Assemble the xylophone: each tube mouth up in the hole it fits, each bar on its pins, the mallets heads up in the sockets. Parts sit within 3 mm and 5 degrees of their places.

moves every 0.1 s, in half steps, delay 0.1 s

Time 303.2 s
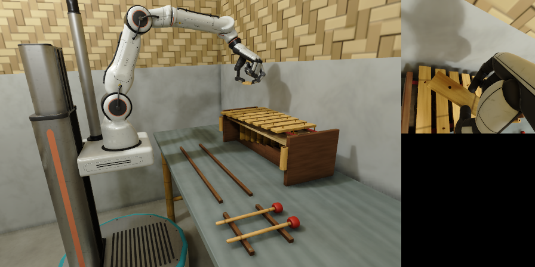C517 R561527537490599500593510465019t524539655i524594656m509564589r486561580l469559572e438455507

R536524394496532500500
R534522395496532500500
R534524393496534500500
R534524393496534498500
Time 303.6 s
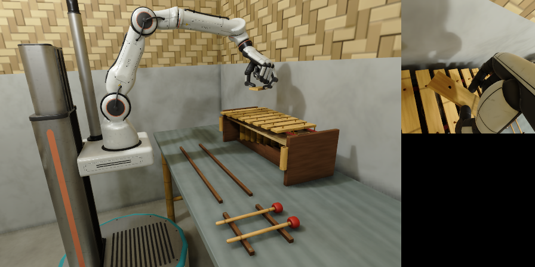C517 R568532514489599501582510443019t524539655i524594656m509564589r486561580l469559572e445458504

R535524397496534498500
R534524395495532498500
R533526396495530496500
R533526396495532496500
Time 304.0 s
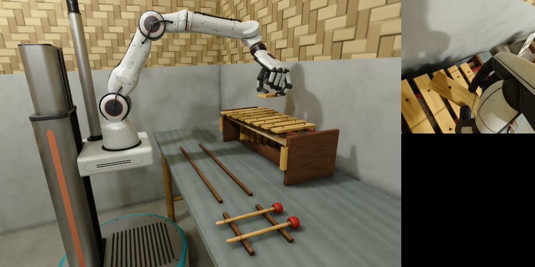C517 R576538492491600503566508425019t524539655i524594656m509564589r486561580l469559572e454462500

R533526396495532496500
R534530399494530493500
R531532400494530493500
R531534400495530491500
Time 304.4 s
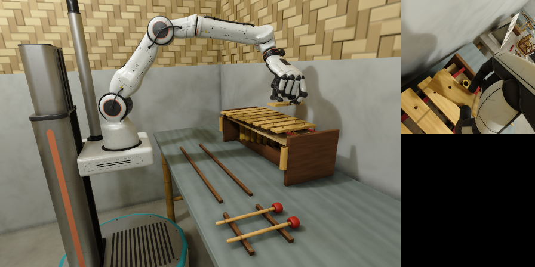C517 R583544470494600502547505412019t524539655i524594656m509564589r486561580l469559572e464469495

R530536408495526491500
R523536423494522493500
R517536442494516493500
R512530464496510494500
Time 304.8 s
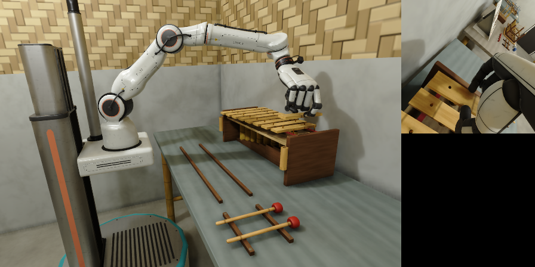C517 R589553453499600501531501405019t524539655i524594656m509564589r486561580l469559572e471477490

R506520481497506497500
hold
R498500499
hold
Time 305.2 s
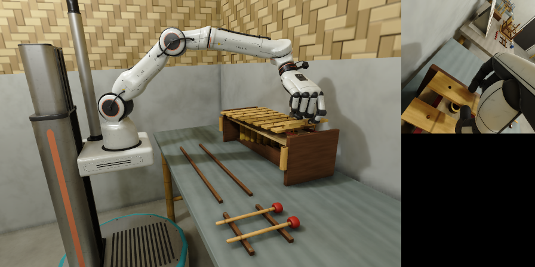C517 R590556450500600500529500404019t524539655i524594656m509564589r486561580l469559572e473478490

hold
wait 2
R497498503
hold
hold
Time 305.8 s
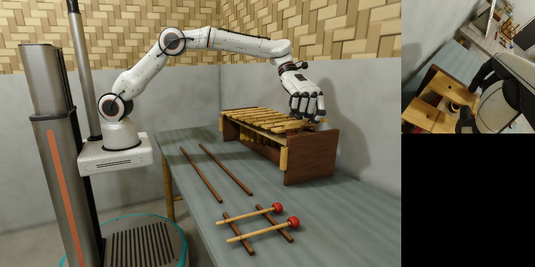C517 R590556450500600499529499404019t524539655i524594656m509564589r486561580l469559572e472478490

hold
R498504499501498498500
R498512499502498496500
R498514499
R498512499501500498500
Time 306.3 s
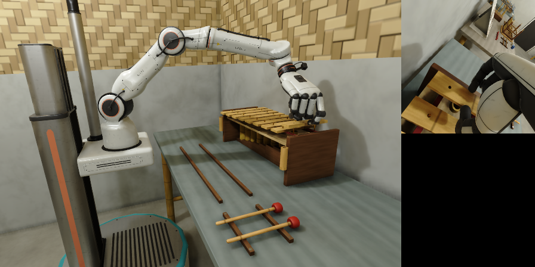C517 R590558450502600500530500405019t524539655i524594656m509564589r486561580l469559572e472477490

R497512501
R497512501
R499512502
R498514499
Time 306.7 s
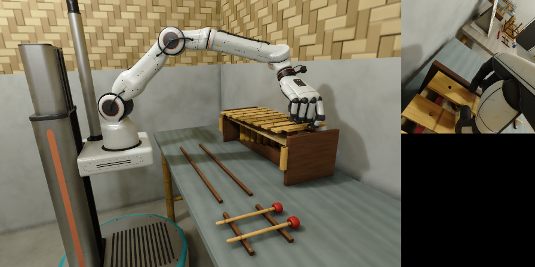C517 R590561450502600500530500405019t524539655i524594656m509564589r486561580l469559572e472478490

hold
hold
hold
R497498501
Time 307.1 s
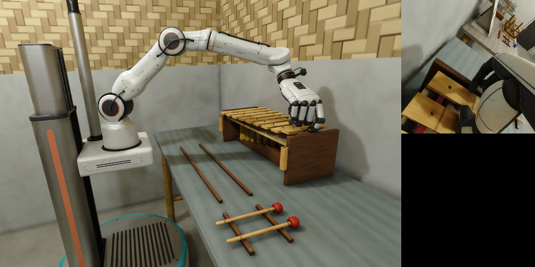C517 R590563450502600500530500405019t524539655i524594656m509564589r486561580l469559572e472478489

Rt501516493i503484493
Rt500506498i501494498
Rt500499500i500501500
Rt500498500
Rt500498500i500503500
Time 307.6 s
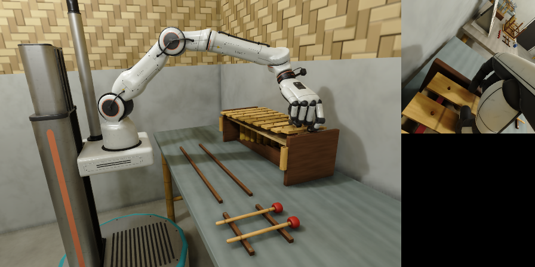C517 R590563450502600500530500405020t524539655i524594656m509564589r486561580l469559572e472478489

Rt499494500i499505500m500499505r500498503l501498503
Ri499505500m500497510r500496505l500498505
Rm500497511r500495506l501496506
Rm500499509r500499508l501498507
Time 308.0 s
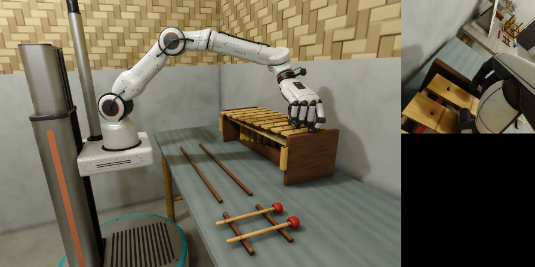C517 R590562450502600500530500405026t523533655i523600656m509561598r486557585l469556577e472478489

Rm500500506r500500506
Rm500501504r500501505l500501504
Rr500500503l501500503
Rr500500503
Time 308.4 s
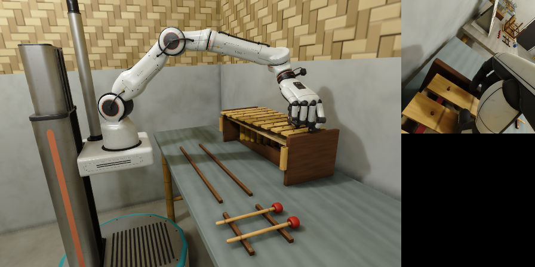C517 R590563450502600500530500405027t523532655i523600656m509562605r486557592l469555583e472478489

Rm500500501
hold
R498496499
R498488499
R497478501
R497468501
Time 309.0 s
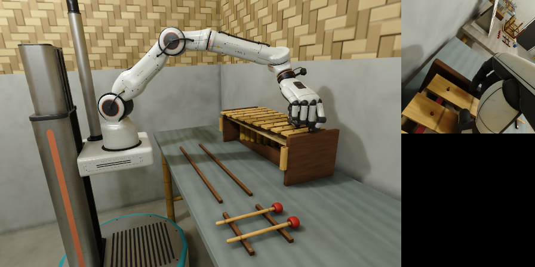C517 R590561450502600500530500405027t523532655i523600656m509562605r486557594l470555584e472477489

R499464502
R498468499
R498476499
R498488499
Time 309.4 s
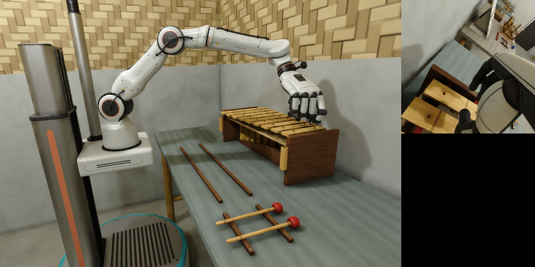C517 R590555450502600500530500405027t523532655i523600656m509562605r486557594l470555584e471477490

hold
R497498501
hold
Ri500500501
Rt501497505i500505508m499500506
Rt501485516i501520519m498502529
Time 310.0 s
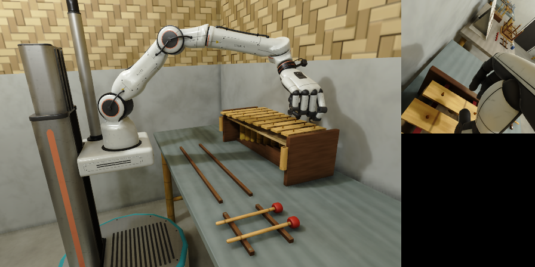C517 R590554450502600500530500405028t523532655i523601657m509562606r486557594l470555584e471477490

Rt502466521i506537520m498531559
Rt501460513i509538510m500576561
Rt499471503i507520502m502572537
Rt497488499i505508499m502543510
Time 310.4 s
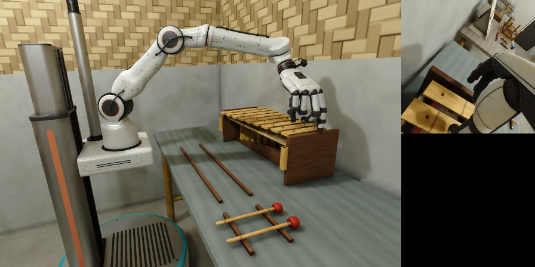C517 R590554450502600500530500405115t525493677i530644678m507615676r486557594l470555584e471477490

Rt497494499i502503499m501521500
hold
hold
R493486495t500504501i500495501m500497500
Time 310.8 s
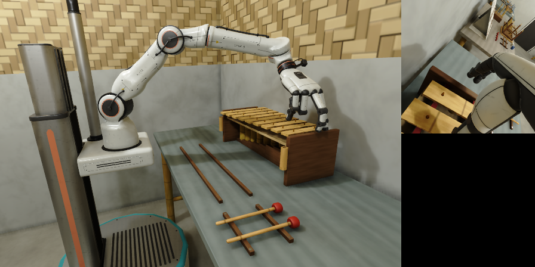C517 R590554450502600500530500405136t522484675i533649677m509648678r486557594l470555584e471477490

R488476488t500510501i500489501m500490500
R471474472t500515501i500486501m500488500
R456482456t500513501i500489500m500489500
R441490441t500512500i500489500m500488500
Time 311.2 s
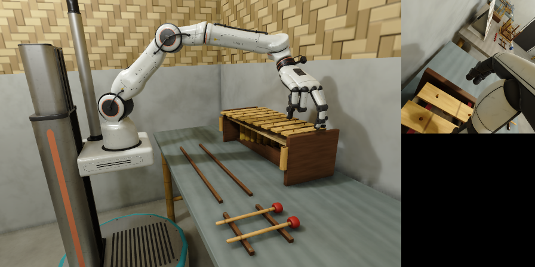C517 R586550446502600500530500405117t522498677i533635678m509637678r486557594l470555584e466472488

R430498432t500512500i501489500m500488500
R427506428t500511500i501489500m500488500
R428510426499502502500t500511500i500489500m500488500
R426512426t500510500i500489500m500488500
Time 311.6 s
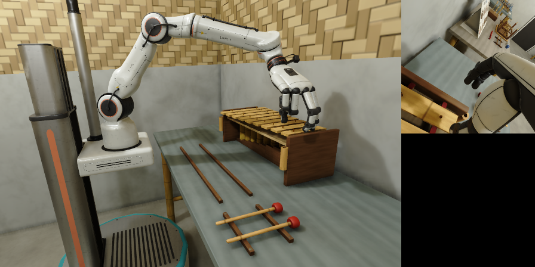C517 R571551431502600501530500405088t522512677i534621678m509621678r486557594l470555584e455464483

R427514428t500509500i500488500m500488500
R427518428499502502500t500509500i500488500m500488500
R427520428t500509500i500487500m500488500
R429526429t500510500i500487500m500488500
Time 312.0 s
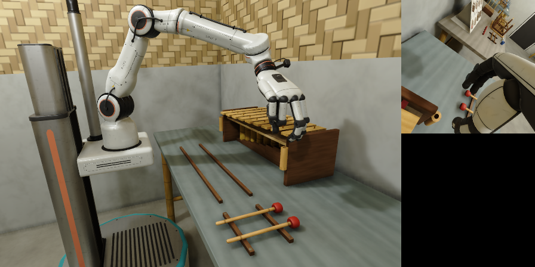C517 R556555416501600501529500404060t522524677i534605678m509605678r486557594l470555584e446459479

R431532432499500502500t500510500i500487500m500487500
R435544434498500504500t500510500i500494500m500494500
R438554438t500511500i500496500m500495500
R445566447497502501500t500503499i499496499m500497499
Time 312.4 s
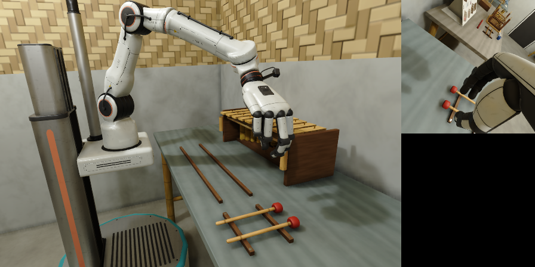C517 R541563401500600501529501404035t522536677i534592678m509593678r486557594l470555584e442458475

R450576454t501513496i499491498m500490497r500500497l500501497
R462584463t500501500i500499500m500499500r499500500l500501500
R471588472t500510498i500497499m500497499r500500498l500500499
R481580483t499495502i501505501m500504502r500500502l500500502
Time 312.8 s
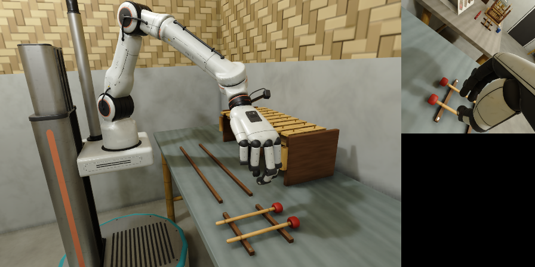C517 R532580391500600501529501404021t522545675i533587678m509587677r486557593l470556583e445461469

R490568493t499498501m500503501
R496550498
R499532502i500501500
R499512502
